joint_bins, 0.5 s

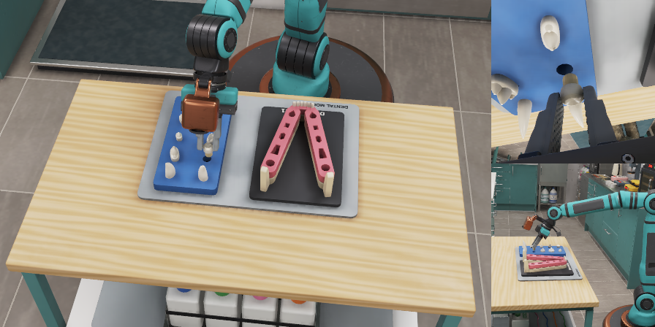R joints 7 -1 108 13 44 -24, 747 -51 923, 50 9 -86, -18 98 0, 22. Camera 1652 317 1983, -62 -20 -76, -29 96 -1

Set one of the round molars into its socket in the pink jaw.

92 124 121 115 137 153 36
